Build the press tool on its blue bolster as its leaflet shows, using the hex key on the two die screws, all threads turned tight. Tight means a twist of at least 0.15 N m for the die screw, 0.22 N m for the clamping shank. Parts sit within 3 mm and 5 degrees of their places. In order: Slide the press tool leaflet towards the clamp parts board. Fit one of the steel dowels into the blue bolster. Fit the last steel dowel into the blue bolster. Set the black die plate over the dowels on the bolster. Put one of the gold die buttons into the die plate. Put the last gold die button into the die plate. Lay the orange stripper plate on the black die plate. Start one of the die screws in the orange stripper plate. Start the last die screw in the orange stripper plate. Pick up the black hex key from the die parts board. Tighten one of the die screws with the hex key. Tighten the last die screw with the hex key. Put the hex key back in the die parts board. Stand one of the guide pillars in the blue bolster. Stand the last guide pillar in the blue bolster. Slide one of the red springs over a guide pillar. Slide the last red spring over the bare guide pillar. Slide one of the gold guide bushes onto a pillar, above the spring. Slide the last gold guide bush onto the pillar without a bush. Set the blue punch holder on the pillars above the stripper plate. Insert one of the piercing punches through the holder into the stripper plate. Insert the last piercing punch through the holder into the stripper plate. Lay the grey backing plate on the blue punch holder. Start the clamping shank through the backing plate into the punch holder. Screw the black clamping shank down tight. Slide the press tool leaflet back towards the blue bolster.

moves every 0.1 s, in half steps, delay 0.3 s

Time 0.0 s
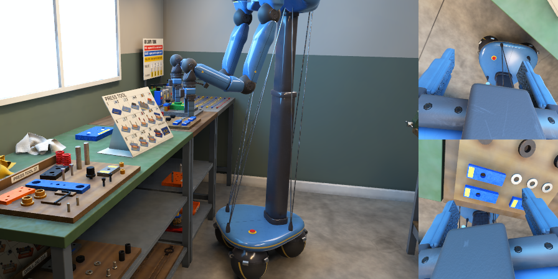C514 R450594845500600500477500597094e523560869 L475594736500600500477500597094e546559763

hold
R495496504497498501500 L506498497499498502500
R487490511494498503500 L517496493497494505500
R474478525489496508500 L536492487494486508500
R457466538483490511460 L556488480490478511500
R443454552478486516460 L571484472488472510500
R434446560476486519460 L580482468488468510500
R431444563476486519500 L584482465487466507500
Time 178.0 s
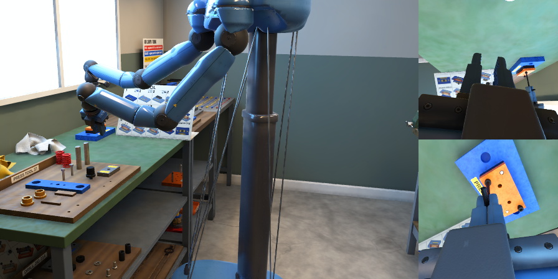C514 R349600763500600500423500563005e421552729 L385601658501579561406479528022e461573605

R500500500500606500500
R500500500500606500500
R500500500500608500500
R500500500500608500500
R500500500502606501500
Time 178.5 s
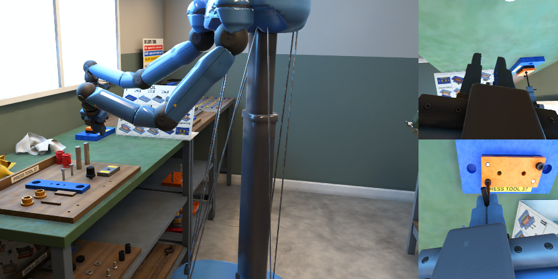C514 R349600763501600500513500599005e421552729 L385601658501579561406479528022e461573605

R500500500502606501500
R500500500500606500500
R500500500499608502500
R500500500500608500500
R500500500500606500500
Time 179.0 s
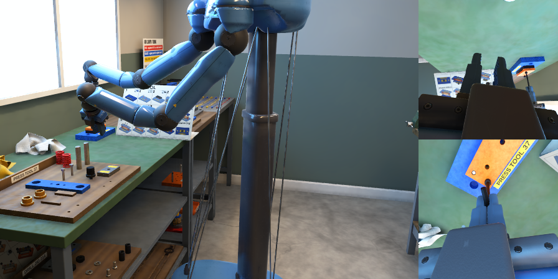C514 R349600763501600500591499541005e421552729 L385601658501579561406479528022e461573605

R500500500500606500500
R500500500502608501500
R500500500500608500500
R499500502500608500500
R499500502500606500500
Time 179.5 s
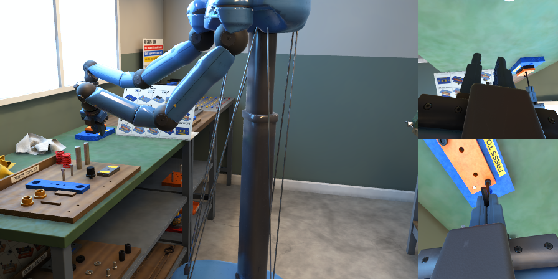C514 R349600763500600499583500444005e421551729 L385601658501579561406479528022e461573605

R500500500500606500500
R500500500500598500500
R500498500500556500500
R500496500500510500500
R500488500500494500500
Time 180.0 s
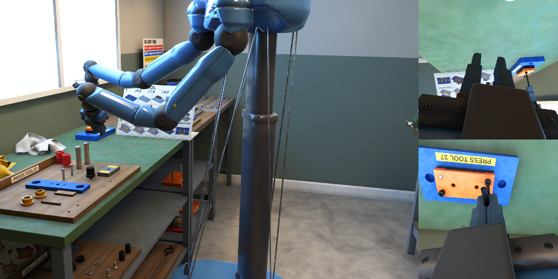C514 R349601763500600499496499400005e421551729 L385601658501579561406479528022e461573605

R500480500500488500500
R500484500502454501500
R501494498502416501500
R503500499500398500500
R502500501498394499500
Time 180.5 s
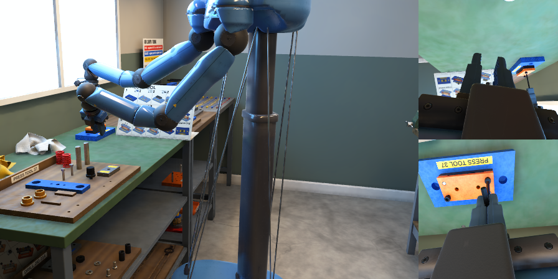C514 R349598763500600500491500400005e420551729 L385601658501579561406479528022e461573605

R500500500498394499500
R501500498500394500500
R501500498500394500500
R503500499500394500500
R502500501500394500500
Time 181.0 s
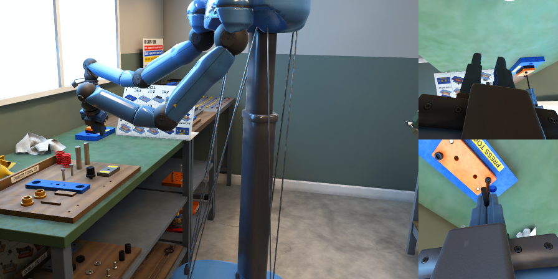C514 R349598763500600499577499436005e420550729 L385601658501579561406479528022e461573605

R502500501500394500500
R500498500500394500500
R500500500500394500500
R503500499500394500500
R503500499500394500500
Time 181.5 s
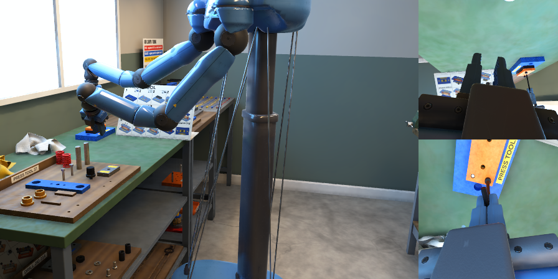C514 R349598763501600500595500531005e420551729 L385601658501579561406479528022e461573605

R502500501500394500500
R500498500500394500500
R500498500500394500500
R500500500500394500500
R499500502500394500500
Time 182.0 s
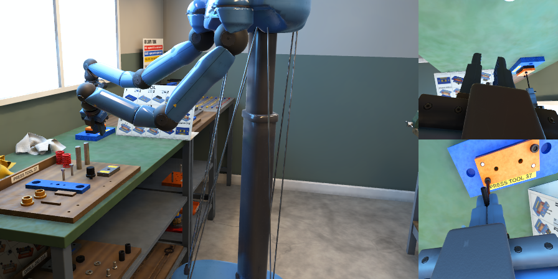C514 R349598763500600500524500597005e421551729 L385601658501579561406479528022e461573605

R500500500500394500500
R500500500500396500500
R500500500500394500500
R500498500500394500500
R500498500500394500500
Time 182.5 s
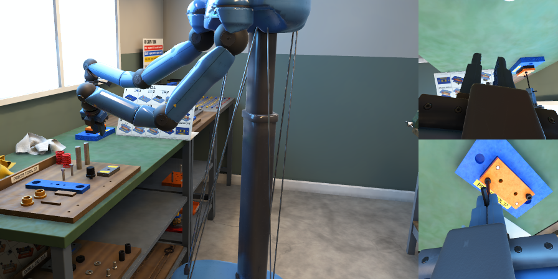C514 R349599763500600500431500572005e421551729 L385601658501579561406479528022e461573605

R500500500499394502500
R500500500499402502500
R502502501500440500500
R500504500500478500500
R500504500
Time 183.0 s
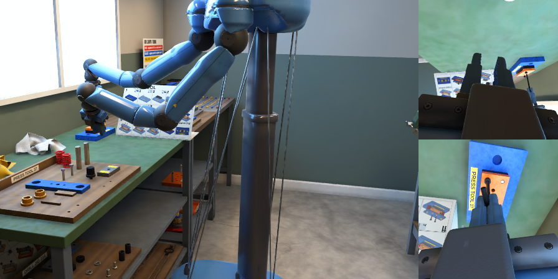C514 R349599763500600500402500481005e421551729 L385601658501579561406479528022e461573605

R500502500
R500504500
hold
R500506500
R500504500
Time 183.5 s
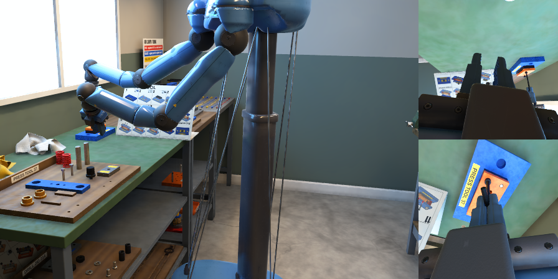C514 R349600763500600500407500463005e421551729 L385601658501579561406479528022e461573605

hold
hold
R501500498502540501500
R500500500502580501500
R500500500500594500500
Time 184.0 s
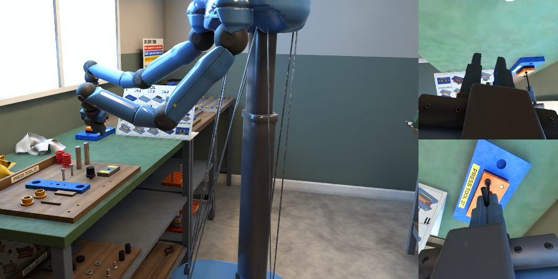C514 R349601763500600500407500463005e421551729 L385601658501579561406479528022e461573605

R502500501500594500500
R500500500500594500500
R500500500500596500500
R500500500500594500500
R500500500499594502500
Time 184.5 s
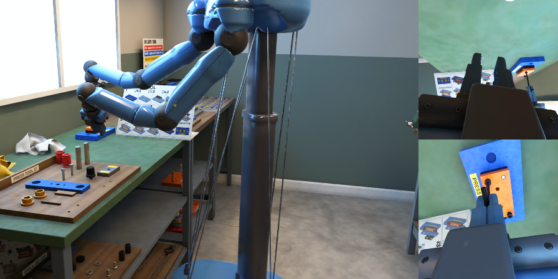C514 R349601763500600500407500537005e421552729 L385601658501579561406479528022e461573605

R500500500500596500500
R500500500500596500500
R500500500500594500500
R500500500502588501500
R500498500502548501500
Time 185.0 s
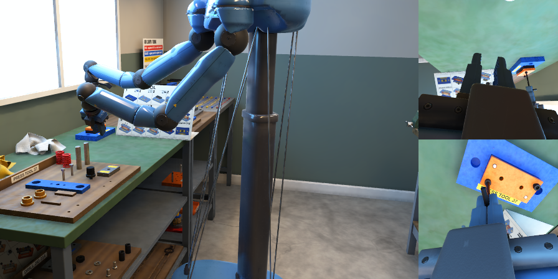C514 R349601763500600500472500596005e421552729 L385601658501579561406479528022e461573605

R500496500500506500500
R500488500499494502500
R500480500499490502500
R500486500500460500500
R502494501500426500500
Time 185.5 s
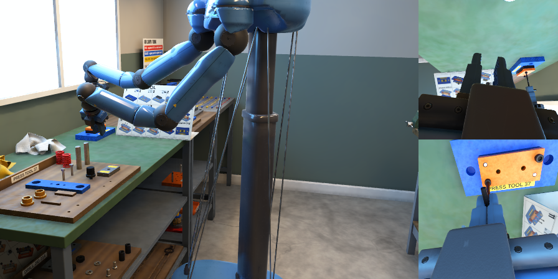C514 R349600763501600500517500599005e421552729 L385601658501579561406479528022e461573605

R500500500500410500500
R500502500500408500500
R500500500500408500500
R502500501500408500500
R500500500502408501500
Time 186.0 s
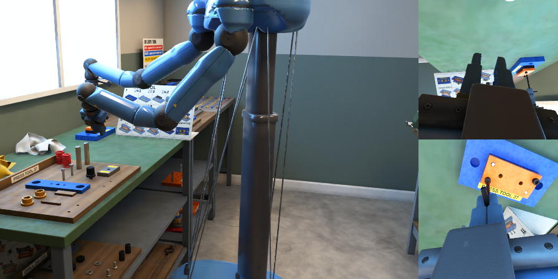C514 R349598763500600500462500592005e421551729 L385601658501579561406479528022e461573605

R500502500502408501500
R500502500500408500500
R500500500500408500500
R500500500500408500500
R500502500500414500500
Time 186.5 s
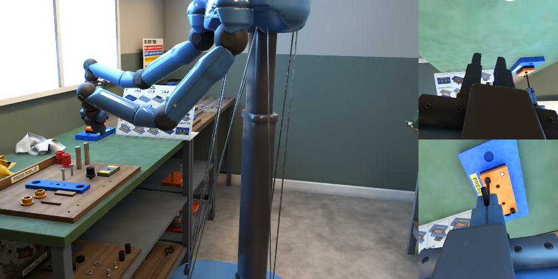C514 R349599763500600500404500529005e421552729 L385601658501579561406479528022e461573605

R500502500500448500500
R500502500500482500500
R501504498
hold
R500502500
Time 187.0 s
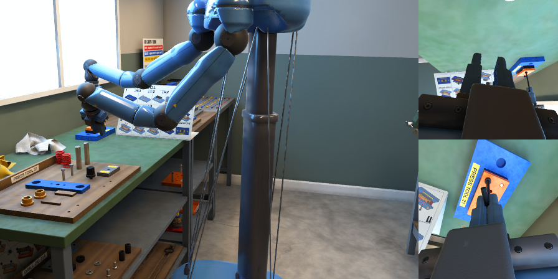C514 R349599763500600500407500464005e421551729 L385601658501579561406479528022e461573605

R500504500
hold
R502502501
hold
R500500500
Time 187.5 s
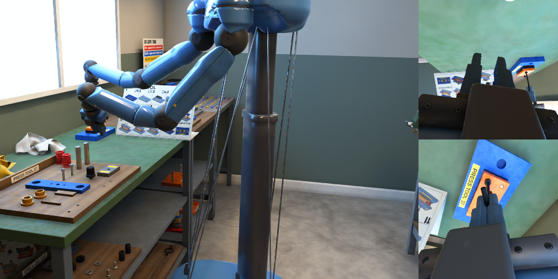C514 R349600763500600500407500463005e421551729 L385601658501579561406479528022e461573605

hold
hold
R500500500500546500500
R502500501500590500500
R502500501500606500500
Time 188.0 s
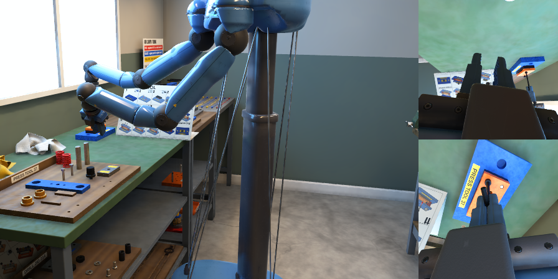C514 R349601763500600500407500463005e421551729 L385601658501579561406479528022e461573605

R502500501500608500500
R501500498500606500500
R501500498500606500500
R500500500500608500500
R500500500500608500500
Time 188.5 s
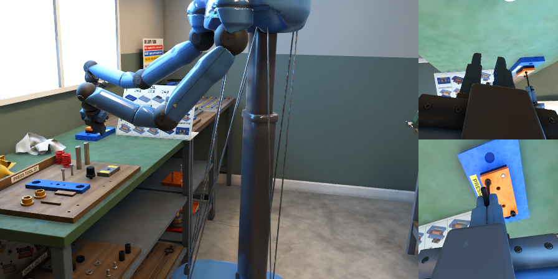C514 R349601763500600500411500545005e421552729 L385601658501579561406479528022e461573605

R500500500500608500500
R500500500500606500500
R500500500500606500500
R500500500500608500500
R500500500500608500500
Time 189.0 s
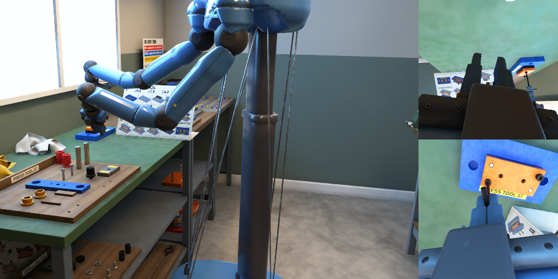C514 R349601763500600500492500600005e421552729 L385601658501579561406479528022e461573605

R500500500502608501500
R500500500502608501500
R500500500500606500500
R500500500500606500500
R500500500500608500500
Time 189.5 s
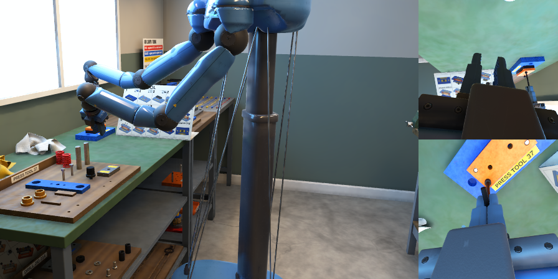C514 R349601763500600500581500558005e421552729 L385601658501579561406479528022e461573605

R499500502500608500500
R499500502500608500500
R500500500500606500500
R500500500502606501500
R500500500502608501500
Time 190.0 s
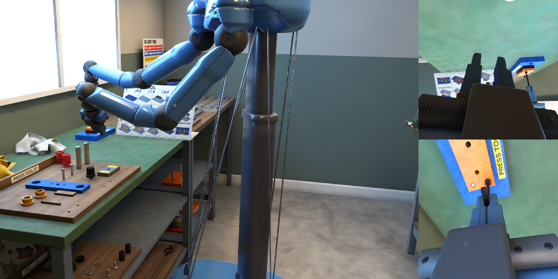C514 R349601763500600499592499461005e421551729 L385601658501579561406479528022e461573605

R499500502500608500500
R499500502500606500500
R500500500500598500500
R500498500500556500500
R500496500500510500500
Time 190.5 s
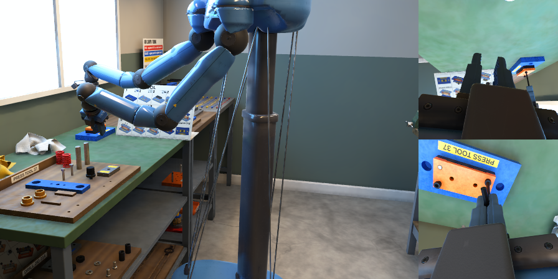C514 R349601763500600499515499401005e421551729 L385601658501579561406479528022e461573605

R500488500500494500500
R500480500502488501500
R500484500502454501500
R501494498500416500500
R501500498498398499500
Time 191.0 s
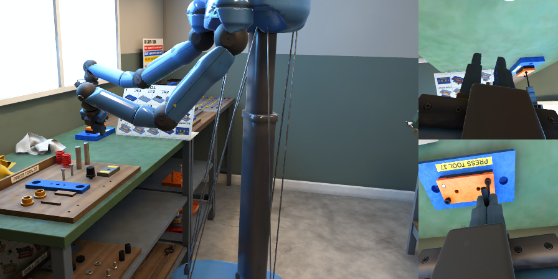C514 R349599763500600500484500401005e421551729 L385601658501579561406479528022e461573605

R502502501500394500500
R502500501500394500500
R501500498500394500500
R501498498500396500500
R503500499500396500500
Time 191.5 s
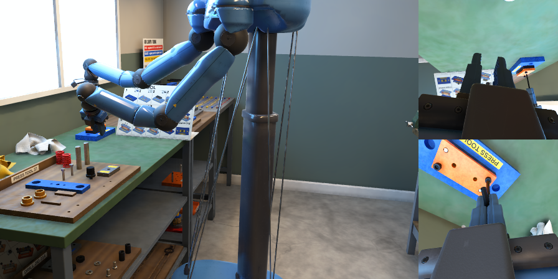C514 R349598763500600500563500422005e420551729 L385601658501579561406479528022e461573605

R502500501500394500500
R502500501500394500500
R500498500500394500500
R501500498500394500500
R501500498500394500500
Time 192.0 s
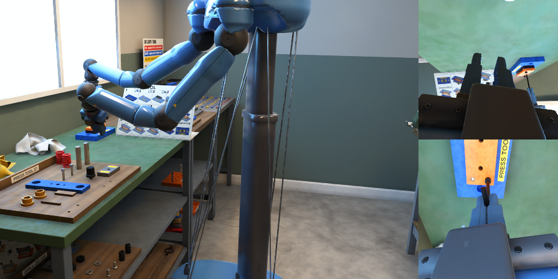C514 R349598763500600500599500511005e421551729 L385601658501579561406479528022e461573605

R502500501500394500500
R502498501500394500500
R502498501500394500500
R500500500500394500500
R500500500500394500500
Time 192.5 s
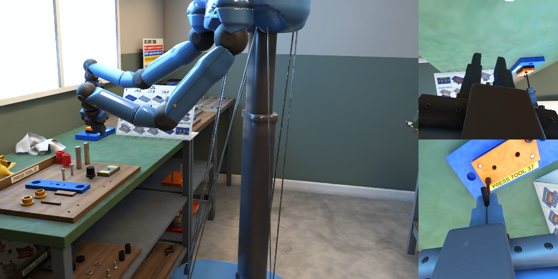C514 R349599763500600500543500590005e421552729 L385601658501579561406479528022e461573605

R500500500502394501500
R502500501502394501500
R500500500500394500500
R499498502500394500500
R499498502500394500500
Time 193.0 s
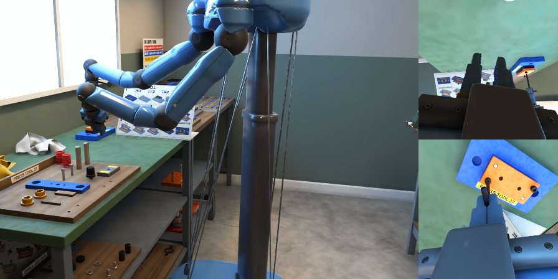C514 R349599763500600500447500585005e421552729 L385601658501579561406479528022e461573605

R500500500500394500500
R500500500500394500500
R500500500500402500500
R500502500500438500500
R501504498
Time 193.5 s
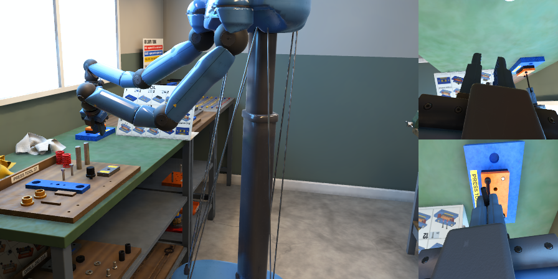C514 R349599763500600500400500500005e421551729 L385601658501579561406479528022e461573605

R501504498
R500502500500500500500
R500502500
R502502501
R502504501
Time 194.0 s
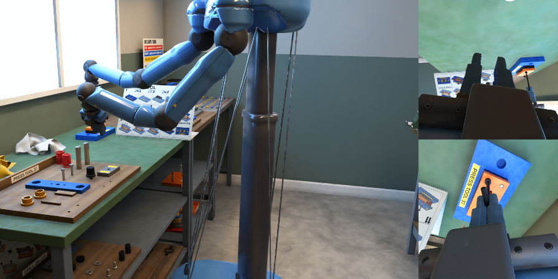C514 R349600763500600500407500464005e421551729 L385601658501579561406479528022e461573605

R500504500
hold
hold
R500500500502544501500
R502500501502590501500
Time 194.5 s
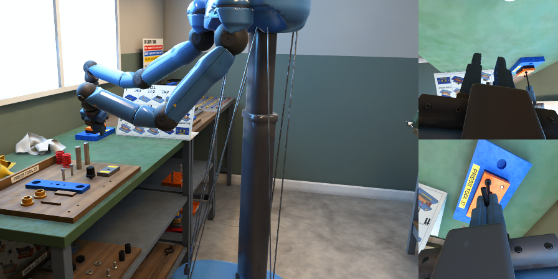C514 R349601763500600500407500463005e421551729 L385601658501579561406479528022e461573605

R502500501499606502500
R502500501499606502500
R500500500500608500500
R501500498501608498500
R501500498500606500500
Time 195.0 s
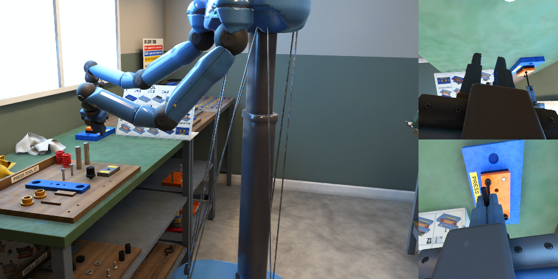C514 R349601763499600500404500526005e421552729 L385601658501579561406479528022e461573605

R500500500500606500500
R500500500500608500500
R500500500500608500500
R500500500500608500500
R500500500500606500500
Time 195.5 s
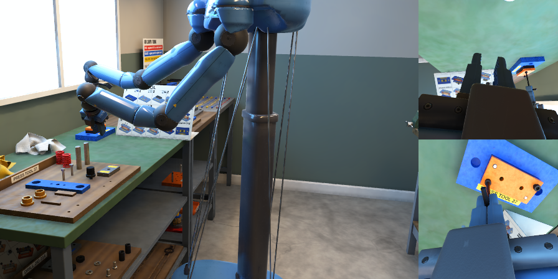C514 R349601763500600500472500596005e421552729 L385601658501579561406479528022e461573605

R500500500500606500500
R500500500500608500500
R500500500500608500500
R500500500500608500500
R500500500500608500500
